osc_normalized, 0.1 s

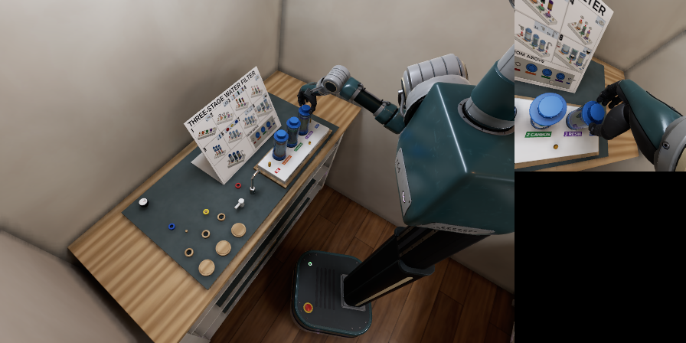R 281 -528 187, -1 0 -100, 64 -77 0, 47, tips 15 15 124, 21 77 126, 4 77 125, -13 78 121, -28 80 109. Base. Camera 345 346 954, 9 -56 -82, -99 -16 0

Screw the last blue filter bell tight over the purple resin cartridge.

[0.001, 0.000, 0.003, -0.004, -0.007, 0.316, 0.04, 0.000, 0.000, 0.000, 0.000, 0.000, 0.000, 0.000, 0.000, 0.000, 0.000, 0.000, 0.000, 0.000, 0.000, 0.000, 0.000, 0.000, 0.000]
